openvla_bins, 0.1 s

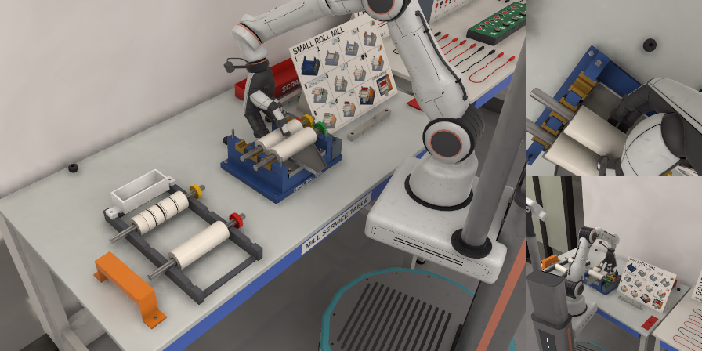R 46 -114 1507, 59 80 -8, -40 38 83, 43, tips 22 37 176, 34 101 178, 9 101 178, -15 61 79, -31 59 72. Base. Camera 1762, 0 -78 -63

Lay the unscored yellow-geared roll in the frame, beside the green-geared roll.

129 130 128 128 128 128 53 127 123 130 128 131 129 129 131 130 128 128 128 128 128 128 128 128 128
